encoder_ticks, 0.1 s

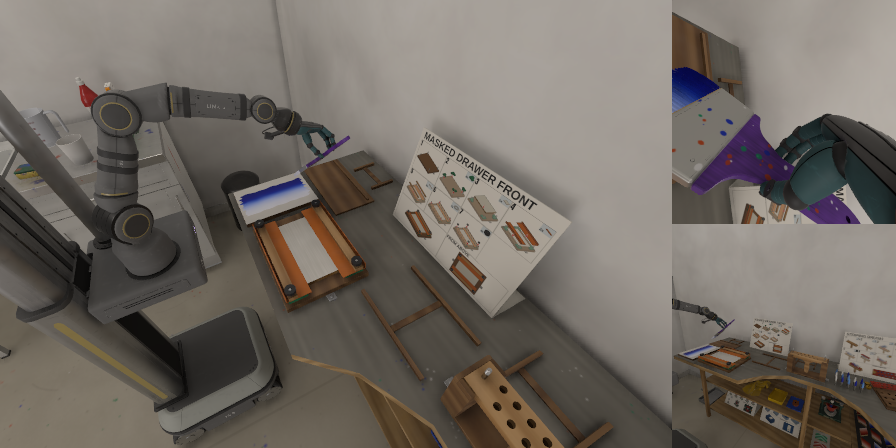R joints -34 20 -38 91 0 20 -27, 623 -15 217, 29 -48 -83, 92 37 10, 27, tips 13 20 104, 18 59 105, 4 60 105. Torso joints 512. Base. Camera 316 -747 703, 29 65 -71, 89 -45 -5
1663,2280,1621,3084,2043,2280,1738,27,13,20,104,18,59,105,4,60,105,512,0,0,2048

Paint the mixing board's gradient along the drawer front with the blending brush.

1663,2280,1621,3084,2043,2281,1738,12,16,49,93,17,41,99,4,51,102,512,-44,-37,2047
